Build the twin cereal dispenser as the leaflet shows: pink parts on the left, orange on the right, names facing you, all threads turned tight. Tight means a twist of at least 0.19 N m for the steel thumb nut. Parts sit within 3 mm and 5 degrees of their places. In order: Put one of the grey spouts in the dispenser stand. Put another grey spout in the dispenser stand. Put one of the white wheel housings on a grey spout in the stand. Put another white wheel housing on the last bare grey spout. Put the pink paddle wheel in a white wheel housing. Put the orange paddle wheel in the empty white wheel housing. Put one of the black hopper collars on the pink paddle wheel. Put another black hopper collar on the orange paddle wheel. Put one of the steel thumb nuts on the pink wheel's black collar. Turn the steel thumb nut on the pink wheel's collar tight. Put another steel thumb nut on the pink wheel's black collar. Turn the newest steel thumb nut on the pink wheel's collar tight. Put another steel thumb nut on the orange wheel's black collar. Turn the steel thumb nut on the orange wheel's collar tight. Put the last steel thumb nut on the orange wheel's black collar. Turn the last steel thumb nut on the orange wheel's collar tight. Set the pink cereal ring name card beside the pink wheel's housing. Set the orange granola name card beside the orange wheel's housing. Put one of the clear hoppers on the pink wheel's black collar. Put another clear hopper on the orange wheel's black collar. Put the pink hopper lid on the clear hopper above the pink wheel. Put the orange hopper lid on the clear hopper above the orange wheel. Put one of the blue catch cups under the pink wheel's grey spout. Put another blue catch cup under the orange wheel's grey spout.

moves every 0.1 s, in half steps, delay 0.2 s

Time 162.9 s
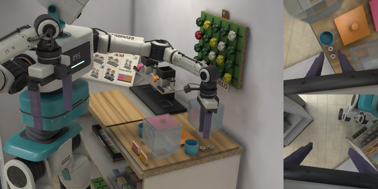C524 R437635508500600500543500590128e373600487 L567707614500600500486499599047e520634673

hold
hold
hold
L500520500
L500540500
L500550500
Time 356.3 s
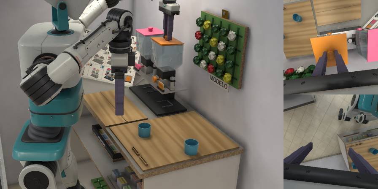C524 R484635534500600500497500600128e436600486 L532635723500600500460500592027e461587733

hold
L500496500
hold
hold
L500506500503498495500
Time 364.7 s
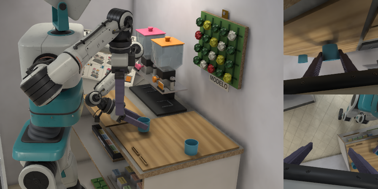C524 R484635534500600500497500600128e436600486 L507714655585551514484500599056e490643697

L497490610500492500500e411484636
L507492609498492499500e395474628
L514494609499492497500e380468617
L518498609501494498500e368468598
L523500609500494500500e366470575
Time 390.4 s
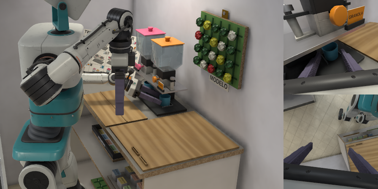C524 R484635534500600500497500600128e436600486 L527716724592537490489501401071e391683719

L419476510e427440509
L424474510e433446495
L439478508
L457486505
L477494503
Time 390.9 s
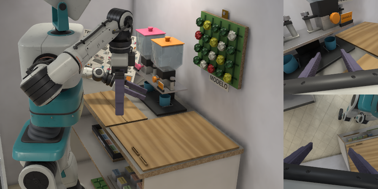C524 R484635534500600500497500600128e436600486 L506711727592538490489501401071e371669721

hold
hold
L502500501
hold
hold
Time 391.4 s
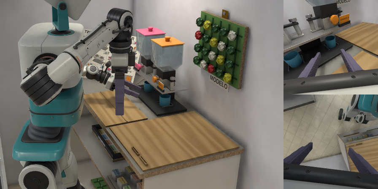C524 R484635534500600500497500600128e436600486 L500709728592537490489501401071e366667717

hold
hold
hold
hold
hold
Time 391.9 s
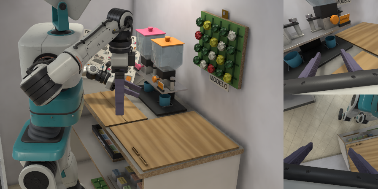C524 R484635534500600500497500600128e436600486 L500709728592537490489501401071e366667717

hold
hold
hold
hold
hold
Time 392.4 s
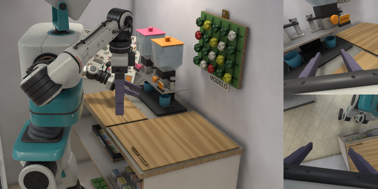C524 R484635534500600500497500600128e436600486 L500709728592537490489501401071e366667717

done
